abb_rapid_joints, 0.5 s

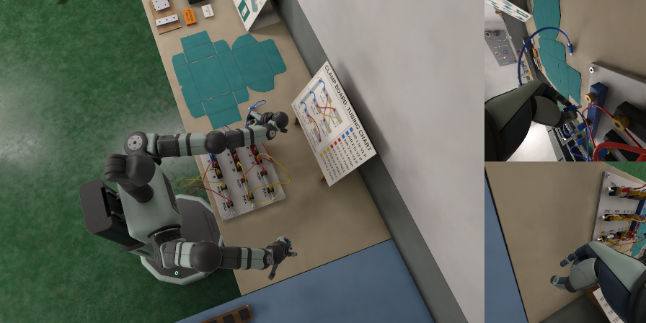R joints 156 16 -19 115 -13 -19 -141, 496 -345 940, 63 -38 -67, -18 78 -60, 13, tips 13 22 105, 13 58 106, 5 36 62, -8 34 56. L joints 98 -21 -39 38 31 -106 36, 522 230 900, -71 -7 -70, -3 -99 14, 2, tips 12 -29 105, 13 -51 106, 6 -37 55, -9 -35 49. Torso joints 658. Base. Camera 316 -450 2408, 8 33 -94, 94 -33 -4
T_ROB_R: MoveAbsJ [156.2,16.1,-18.5,115.0,-12.9,-18.7,-141.2], vmax, fine, tool0;
T_ROB_R: g_MoveTo 12.7;
T_ROB_R: Set_thumb [12.7,21.7,104.7];
T_ROB_R: Set_index [13.0,57.6,105.6];
T_ROB_R: Set_middle [5.4,36.3,62.3];
T_ROB_R: Set_ring [-8.1,33.6,55.7];
T_ROB_L: MoveAbsJ [97.7,-21.5,-38.8,38.3,30.7,-106.2,35.8], vmax, fine, tool0;
T_ROB_L: g_MoveTo 2.4;
T_ROB_L: Set_thumb [11.5,-28.7,104.6];
T_ROB_L: Set_index [12.9,-50.8,106.0];
T_ROB_L: Set_middle [5.8,-36.7,55.3];
T_ROB_L: Set_ring [-8.8,-35.2,48.9];
Set_torso [658.2];
Set_base [0.0,0.0,0.0];

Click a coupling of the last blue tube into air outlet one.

T_ROB_R: g_MoveTo 13.1;
T_ROB_R: Set_thumb [12.7,21.9,104.4];
T_ROB_R: Set_index [12.2,57.6,106.0];
T_ROB_R: Set_middle [5.4,36.2,61.5];
T_ROB_R: Set_ring [-8.1,34.3,56.0];
T_ROB_L: MoveAbsJ [94.2,-23.2,-41.8,37.7,31.9,-104.3,39.8], vmax, fine, tool0;
T_ROB_L: g_MoveTo 0.0;
T_ROB_L: Set_thumb [12.7,-35.8,102.7];
T_ROB_L: Set_index [14.1,-43.0,103.9];
T_ROB_L: Set_middle [5.8,-36.7,55.5];
T_ROB_L: Set_ring [-8.8,-35.2,49.0];
Set_base [0.0,-0.1,0.0];
